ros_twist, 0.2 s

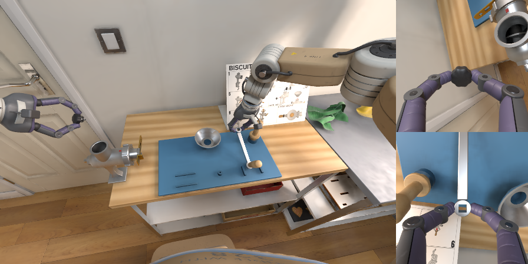R 512 -250 101, 16 1 -99, -11 99 0, 17, tips 0 -16 145, 0 18 146. L 498 299 256, 49 -50 -72, -74 20 -64, 23, tips 0 19 145, 0 -20 146. Base. Head -9 49. Camera 100 -11 591, 65 -11 -75, -16 -99 0

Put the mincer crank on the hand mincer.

right_twist: {linear: {x: -0.068, y: -0.012, z: 0.116}, angular: {x: 0.00, y: 0.02, z: 0.00}}
right_gripper: {position: 0.003}
right_thumb: {thumb_x: 0.000, thumb_y: 0.000, thumb_z: 0.000}
right_index: {index_x: 0.000, index_y: 0.000, index_z: 0.000}
left_twist: {linear: {x: 0.000, y: 0.000, z: 0.000}, angular: {x: 0.00, y: 0.00, z: 0.00}}
left_gripper: {position: 0.008}
left_thumb: {thumb_x: 0.000, thumb_y: 0.000, thumb_z: 0.000}
left_index: {index_x: 0.000, index_y: 0.000, index_z: 0.000}
cmd_vel: {linear: {x: 0.000, y: 0.000}, angular: {z: 0.00}}
head: {pan: 0.00, tilt: 0.00}
